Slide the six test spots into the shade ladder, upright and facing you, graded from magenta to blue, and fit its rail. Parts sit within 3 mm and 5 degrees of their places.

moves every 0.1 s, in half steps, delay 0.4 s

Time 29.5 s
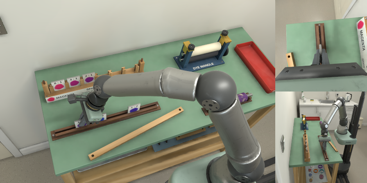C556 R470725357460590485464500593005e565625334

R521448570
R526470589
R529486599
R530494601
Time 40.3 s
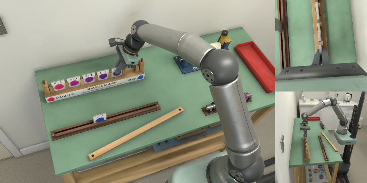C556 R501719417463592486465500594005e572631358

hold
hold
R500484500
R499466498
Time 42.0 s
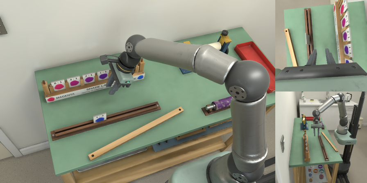C556 R494708379463592486465500594028e581618336

R496520483
R499512496
hold
hold
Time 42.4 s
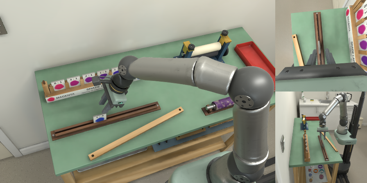C556 R490713365462592486465499594028e581617332

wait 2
R494514499
R489532498
R488546496
R488550496
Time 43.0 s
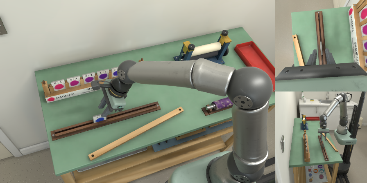C556 R490715364462592486465500594028e580617332

R491540497
R493524497
R497510499
hold
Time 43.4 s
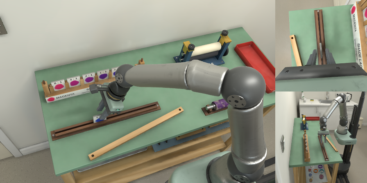C556 R488722364462592486465500594028e575620334

hold
R500500500500500500472
R500500500
hold
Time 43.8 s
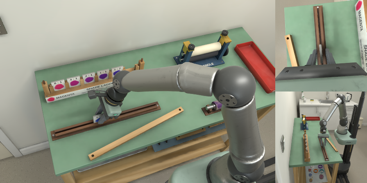C556 R487727363462592486465500594028e573621335

hold
hold
hold
R500484500
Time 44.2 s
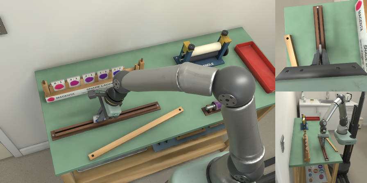C556 R487727363462592486465500594005e573621335

R500464500
R501436502
R502418506
R510416518
R518426536
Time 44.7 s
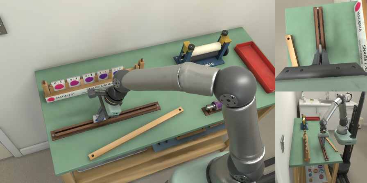C556 R487723363462592486465500594005e575620334

R529448560
R540468580
R545484591
R545494591
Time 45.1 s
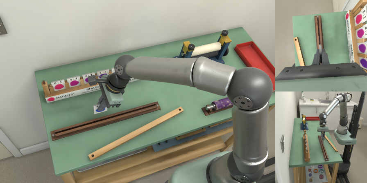C556 R489706368462592486465499594005e581617332

R545498591
R546500592
R546500592
R545500591
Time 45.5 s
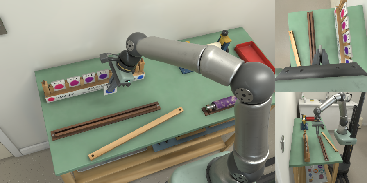C556 R498701387462592486465500594005e583617337

R542504587
R538508578
R529516560
R521522541500500500500
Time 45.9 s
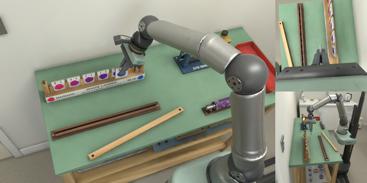C556 R508701407462592486465500594005e582621347

R510522522
R504518507
R499510498
hold
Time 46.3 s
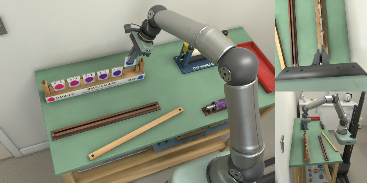C556 R515704421462592486465500593005e581625355

hold
hold
R500506500
R500512500
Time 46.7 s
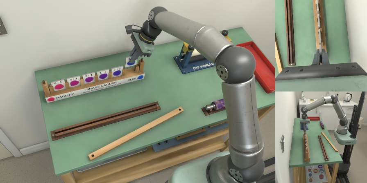C556 R515707422462592486465500594005e581625356

R500518500
R500522500
R500530500
R500536500
R500534500
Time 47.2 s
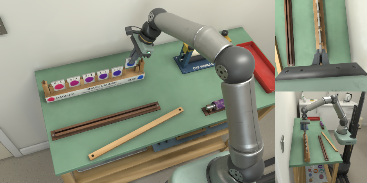C556 R515709422463592486465500594005e581626357

R500526500
R500518500
R500510500
hold
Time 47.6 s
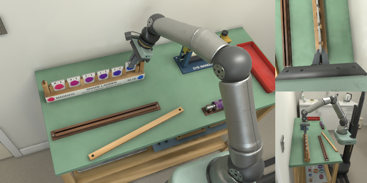C556 R515716422463592486465500593005e579627358

hold
hold
R500500500500500500523
hold
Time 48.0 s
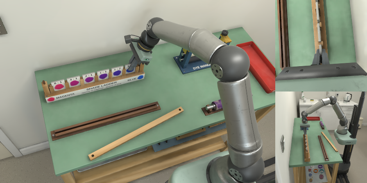C556 R515719422463592486465500594005e579628359

hold
hold
hold
hold
hold
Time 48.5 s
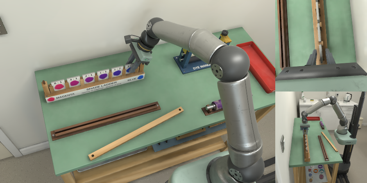C556 R515719422463592486465500594028e579628359

hold
hold
hold
hold
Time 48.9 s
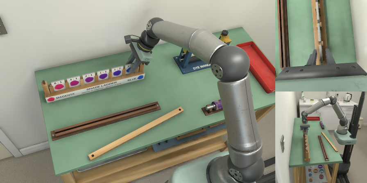C556 R515719422463592486465500594028e579628359

hold
hold
R500498500
R500484500
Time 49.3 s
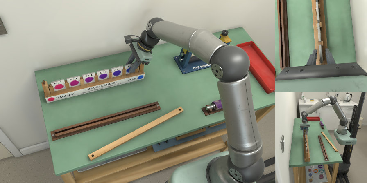C556 R515719422463592486465500594028e579628359

R502466499
R503448491
R506440477
R514452449
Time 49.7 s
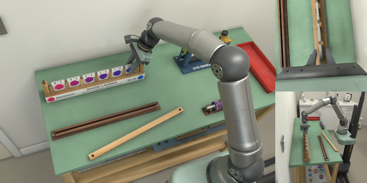C556 R515717422463592486465500594028e579628359

R521474420500500500507
R524494404500496500500
R522506398499492498510
R521514399499488498500
